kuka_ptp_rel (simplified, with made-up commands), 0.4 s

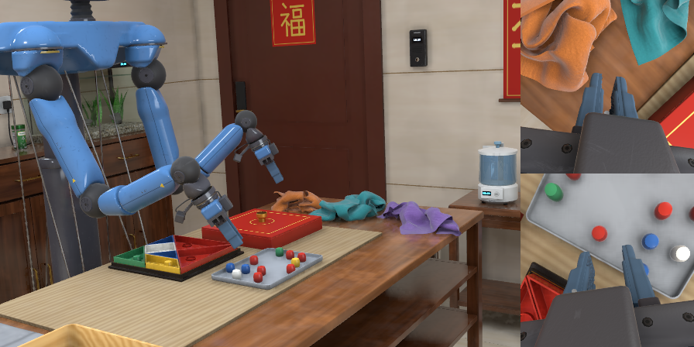R joints -6 21 93 16 -86 -29, 639 -97 905, 41 32 -85, 61 -80 0, 34. L joints 35 2 130 0 -106 -2, 413 454 952, 35 26 -90, 55 -83 -2, 13. Torso joints 663. Base. Camera 1698 -1468 1386, -57 80 -18, 82 57 -6

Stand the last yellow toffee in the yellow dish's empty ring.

R: PTP_REL {A1 -3.80, A2 13.99, A3 -24.34, A4 -3.99, A5 12.12, A6 6.19}
